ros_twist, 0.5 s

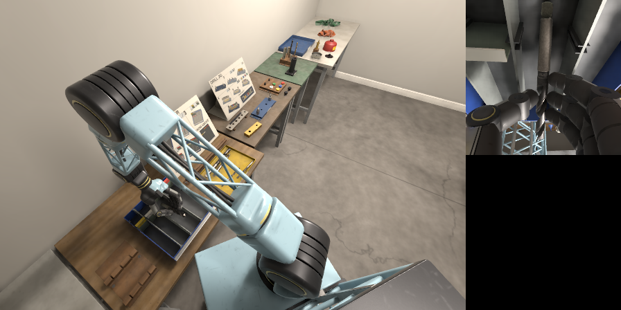R 468 303 78, -34 -34 -87, 62 -78 6, 11, tips 0 -19 175, 30 15 177, 0 15 178, -30 15 178. Camera 11 176 942, 59 -23 -78, -36 -93 0

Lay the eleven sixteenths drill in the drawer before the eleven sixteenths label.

twist: {linear: {x: 0.000, y: 0.001, z: 0.001}, angular: {x: 0.00, y: 0.00, z: 0.00}}
gripper: {position: 0.027}
thumb: {thumb_x: 0.000, thumb_y: -0.016, thumb_z: 0.004}
index: {index_x: 0.000, index_y: 0.021, index_z: 0.002}
middle: {middle_x: 0.000, middle_y: 0.021, middle_z: 0.000}
ring: {ring_x: 0.000, ring_y: 0.019, ring_z: -0.002}
